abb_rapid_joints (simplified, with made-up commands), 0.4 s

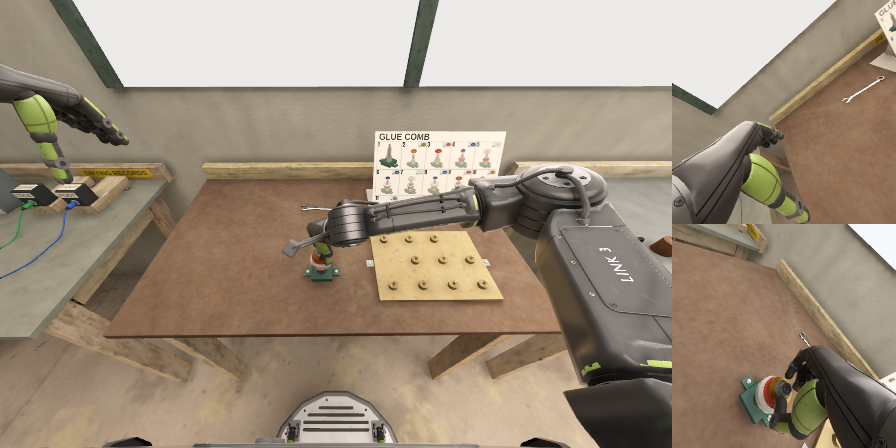R joints 92 19 -105 108 50 -62 76, 457 43 88, 0 0 -100, 89 46 0, 16, tips 17 25 106, 17 69 108, 6 43 74, -10 40 66, -22 40 58. L joints 106 75 -63 104 86 -97 27, 434 392 380, 0 0 -100, -100 0 0, 96, tips 15 12 123, 21 -106 124, 4 -106 125, -13 -107 122, -28 -104 102. Torso joints 455. Base. Head 0 46. Camera 104 2 563, 69 0 -72, 0 -100 0
T_ROB_R: MoveAbsJ [91.8,19.1,-104.8,108.5,49.6,-61.9,75.8], v10, fine, tool0;
T_ROB_R: g_MoveTo 16.2;
T_ROB_R: Set_thumb [16.8,25.1,106.3];
T_ROB_R: Set_index [17.0,69.0,107.6];
T_ROB_R: Set_middle [6.3,43.5,73.9];
T_ROB_R: Set_ring [-10.1,40.2,65.5];
T_ROB_R: Set_little [-21.8,39.6,58.3];
T_ROB_L: MoveAbsJ [105.9,74.7,-63.3,103.5,86.2,-97.4,27.4], v10, fine, tool0;
T_ROB_L: g_MoveTo 96.0;
T_ROB_L: Set_thumb [15.1,12.0,123.1];
T_ROB_L: Set_index [21.1,-105.7,124.2];
T_ROB_L: Set_middle [4.0,-106.2,125.3];
T_ROB_L: Set_ring [-12.5,-106.9,121.5];
T_ROB_L: Set_little [-28.1,-104.4,102.2];
Set_torso [455.0];
Set_base [0.0,0.0,0.0];
Set_head [0.1,45.9];

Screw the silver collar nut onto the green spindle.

T_ROB_R: MoveAbsJ [94.9,23.6,-108.8,101.5,76.7,-36.4,22.2], v80, fine, tool0;
T_ROB_R: Set_thumb [16.9,24.2,107.1];
T_ROB_R: Set_index [16.4,69.2,107.9];
T_ROB_R: Set_middle [6.3,43.1,73.5];
T_ROB_R: Set_ring [-10.2,40.2,65.8];
T_ROB_R: Set_little [-21.2,38.6,59.9];
T_ROB_L: MoveAbsJ [106.1,74.7,-63.4,103.3,86.2,-97.4,27.2], v10, fine, tool0;
Set_base [0.0,0.1,0.0];
